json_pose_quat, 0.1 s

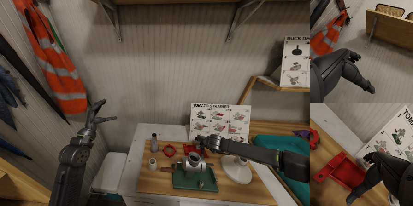R 567 -252 76, 0 0 -100, 100 3 0, 81, tips 13 -23 96, 18 98 99, 3 100 100, -11 99 97, -23 93 82. L 508 243 400, 77 -63 0, -53 -64 -55, 81, tips 13 10 103, 18 -89 104, 3 -90 105, -11 -90 102, -24 -88 86. Base. Camera 142 6 684, 84 6 -54, 7 -100 0
{"right": {"position": [0.567, -0.252, 0.076], "rotation": [0.000, 0.695, 0.719, -0.001], "gripper": 0.081, "thumb": [0.013, -0.023, 0.096], "index": [0.018, 0.098, 0.099], "middle": [0.003, 0.100, 0.100], "ring": [-0.011, 0.099, 0.097], "little": [-0.023, 0.093, 0.082]}, "left": {"position": [0.508, 0.243, 0.400], "rotation": [0.036, 0.568, -0.420, 0.707], "gripper": 0.081, "thumb": [0.013, 0.010, 0.103], "index": [0.018, -0.089, 0.104], "middle": [0.003, -0.090, 0.105], "ring": [-0.011, -0.090, 0.102], "little": [-0.024, -0.088, 0.086]}, "base": [0.000, 0.000, 0.000]}

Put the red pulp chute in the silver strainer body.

{"right": {"position": [0.568, -0.253, 0.049], "rotation": [0.000, 0.698, 0.716, -0.001], "gripper": 0.080, "thumb": [0.013, -0.017, 0.100], "index": [0.018, 0.094, 0.101], "middle": [0.003, 0.095, 0.103], "ring": [-0.011, 0.095, 0.099], "little": [-0.023, 0.092, 0.083]}, "left": {"position": [0.508, 0.242, 0.400]}}
